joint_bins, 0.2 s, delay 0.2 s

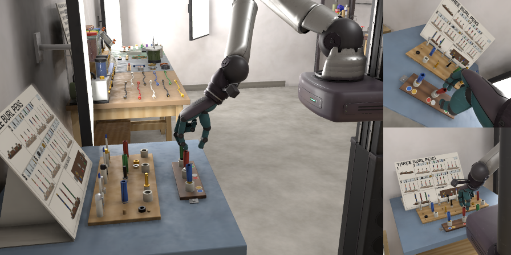R joints 47 63 57 128 41 -45 -74, 475 48 110, 3 2 -100, 100 7 3, 28, tips 15 25 124, 24 68 125, 7 68 126, -10 40 66, -21 39 59. Torso joints 818. Base. Camera 542 1093 514, -6 -95 -32, -100 7 -1

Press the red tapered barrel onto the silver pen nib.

128 132 126 128 123 126 130 75 128 128 128 128 128 128 128 128 128 128 128 128 128 128 128 128 128 128 128
